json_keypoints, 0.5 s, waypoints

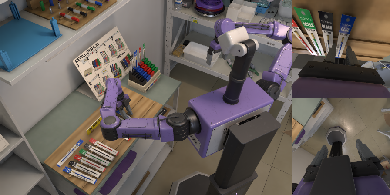R 383 -182 297, 0 0 -100, 0 -100 0, 94. L 440 341 36, -38 -19 -91, 45 -89 0, 32. Base. Camera -520 662 1265, 62 -28 -73, -43 -90 -1
{"right": {"points": [382.8, -182.3, 416.6, 382.8, -125.2, 296.7, 383.0, -239.2, 296.6]}, "left": {"points": [486.0, 364.0, 144.6, 452.2, 318.0, 35.8, 428.8, 364.7, 35.9]}, "base": [0.0, 0.0, 0.000]}

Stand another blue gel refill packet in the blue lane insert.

{"right": {"points": [382.8, -182.6, 416.6, 382.9, -125.4, 296.7, 383.0, -239.4, 296.5]}, "left": {"points": [486.1, 363.9, 135.5, 452.5, 317.9, 26.7, 429.1, 364.6, 26.7]}, "base": [-0.1, 0.0, 0.000]}
